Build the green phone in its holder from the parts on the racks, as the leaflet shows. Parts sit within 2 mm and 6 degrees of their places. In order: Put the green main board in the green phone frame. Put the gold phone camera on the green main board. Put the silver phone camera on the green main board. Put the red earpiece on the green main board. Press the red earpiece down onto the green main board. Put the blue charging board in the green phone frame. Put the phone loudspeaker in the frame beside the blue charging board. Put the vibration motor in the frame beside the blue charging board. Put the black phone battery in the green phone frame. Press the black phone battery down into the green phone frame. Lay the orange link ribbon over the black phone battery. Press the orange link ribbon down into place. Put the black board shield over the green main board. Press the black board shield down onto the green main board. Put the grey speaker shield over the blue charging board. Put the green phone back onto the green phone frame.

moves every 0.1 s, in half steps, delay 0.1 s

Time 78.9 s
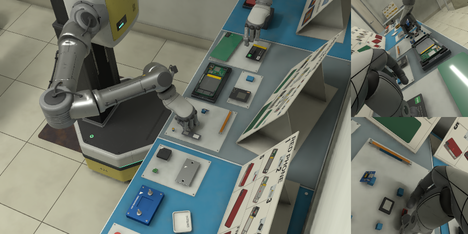C551 R487821504498600502576503435004t517535623i520564625m507547578r489544569e387759482 L555807592491598481543521588028t515480622i517418624m507453581r489457572e537783702

R505502497
R505500497t500501500
R507500495t500502500
R507500495t500502499m500500501r500500501
R507500495t500502499i499500500
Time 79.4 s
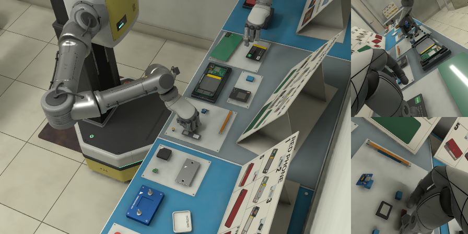C551 R489822502498600502576503435004t517536623i520564624m507547578r489544569e388760482 L555807592491598481543521588028t515480622i517418624m507453581r489457572e537783702

R505500497m500500501r500500501
R502500498
hold
hold
hold
hold
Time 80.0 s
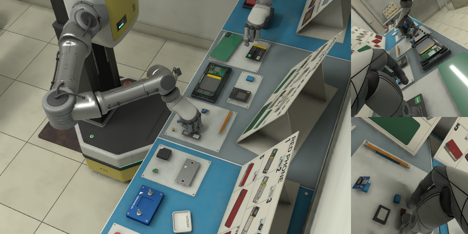C551 R491821501498600502576503435002t517537623i519564624m507547579r489544570e389760482 L555807592491598481543521588028t515480622i517418624m507453581r489457572e537783702

R498496502
R495494503500498498500
R495494505497488493500m500500501r500500501
R497494508493478491500t500501500
R497496508491474489500m500500501
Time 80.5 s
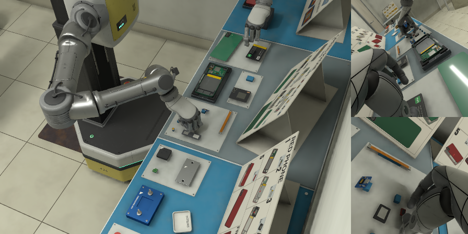C551 R490820501501600500580499440002t517537623i519564624m507547579r489544570e387759482 L555807592491598481543521588028t515480622i517418624m507453581r489457572e537783702

R497502508492474487500i500499499
R497504506495484491500r500500501
R497506504m500500501
hold
R498504502
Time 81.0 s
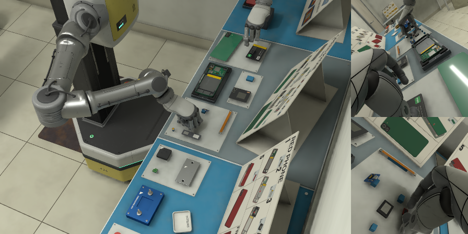C551 R491821502507600496587491452001t518538623i519564624m507547580r489544571e382757482 L555807592491598481543521588028t515480622i517418624m507453581r489457572e537783702

R498502502
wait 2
Rt500504500i500497500
Rt501505500i501495500
Rt501505500
Rt500502500i500498500
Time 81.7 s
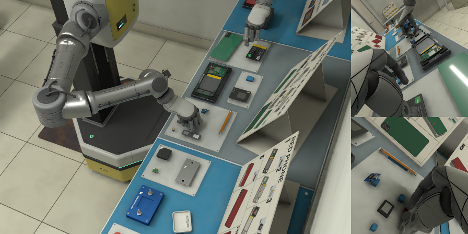C551 R491821502507600496587492452000t518541623i519561624m507547580r489544572e382758482 L555807592491598481543521588028t515480622i517418624m507453581r489457572e537783702

Rt500504498i500497498m500500499r500500499
Rt501506498i501494497m500500497r500500497
Rm500500496
Rt501506498r500500497
Rm500500497r500500497
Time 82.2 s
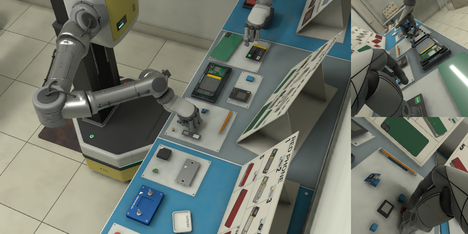C551 R491821502508600496587491452000t518542623i519562624m507547577r489544569e382758482 L555807592491598481543521588028t515480622i517418624m507453581r489457572e537783702

Rm500500497r500500497
R496500499
R496500497m500500497r500501497
R495500495
R495502495m500500497r500501497
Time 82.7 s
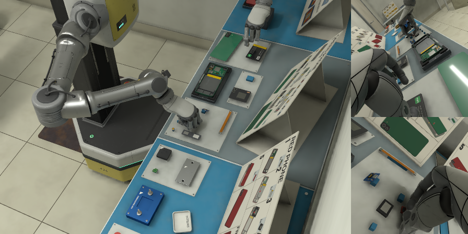C551 R490821502508600496587491452000t518542623i519562624m507547573r489544565e381757482 L555807592491598481543521588028t515480622i517418624m507453581r489457572e537783702

R494500497
R496500499m500501498r500501499
R498502500
Rt500503499i500497499
Rt500501500i500500501m500499501r500499500
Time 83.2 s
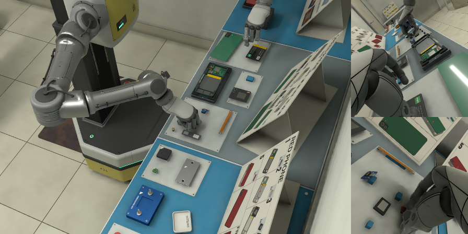C551 R490821501508600496587491452000t518542623i519562624m507548569r489546562e380757483 L555807592491598481543521588028t515480622i517418624m507453581r489457572e537783702

Rt500499500i500501500
hold
Rt500498500i500502500
R498500502t500498500i500502500
Rt500496500i500503500m500500501r500500501
Ri500501499m500500505r500499505
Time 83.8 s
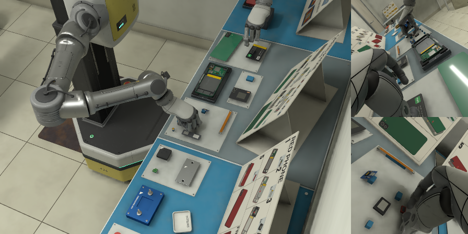C551 R490822501507600496587492452000t518539623i519564625m507547570r489545562e380757483 L555807592491598481543521588028t515480622i517418624m507453581r489457572e537783702

Rt500499499m500500507r500499506
Ri500499500m500500507r500499506
Rr500500504
Rm499500502r500500503
Rm499501501
